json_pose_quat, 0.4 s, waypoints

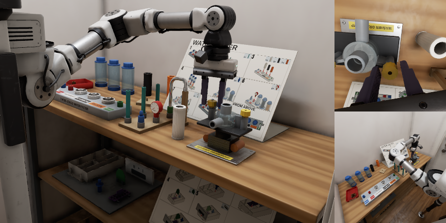R 610 -311 128, 0 0 -100, -30 95 0, 35. Base. Camera -127 -758 365, 73 61 -31, 65 -76 5
{"arm": {"position": [0.610, -0.311, 0.128], "rotation": [0.000, -0.151, 0.988, 0.001], "gripper": 0.035}, "base": [0.000, 0.000, 0.000]}

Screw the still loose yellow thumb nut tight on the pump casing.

{"arm": {"rotation": [0.001, -0.502, 0.865, 0.000], "gripper": 0.014}}
